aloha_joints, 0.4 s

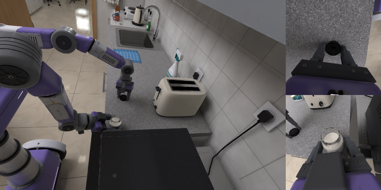R joints -15 68 -11 111 0 -55 -11, 570 -25 37, 83 23 -50, 27 -96 0, 76. L joints 2 79 -11 40 -11 61 67, 630 198 14, 0 1 -100, -91 41 0, 50. Torso joints 362. Camera 534 -454 644, 24 71 -66, 97 -16 18
[0.027, 1.376, -0.190, 0.690, -0.192, 1.063, 1.174, 0.53, -0.264, 1.186, -0.200, 1.940, 0.006, -0.953, -0.186, 0.81, 0.362]

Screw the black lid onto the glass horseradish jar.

[0.027, 1.376, -0.190, 0.689, -0.192, 1.064, 1.174, 0.32, -0.264, 1.186, -0.201, 1.940, 0.007, -0.953, -0.186, 0.46, 0.362]
